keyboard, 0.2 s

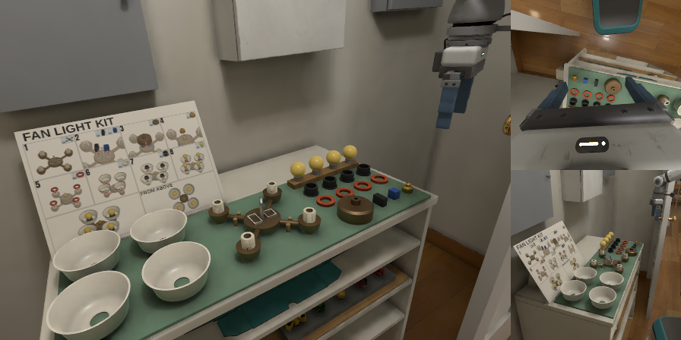R 364 170 547, 0 100 0, -69 0 -73, 110. Base. Camera 429, -3 43 90, 100 7 0

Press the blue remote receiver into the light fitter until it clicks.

B 43 0 4.9
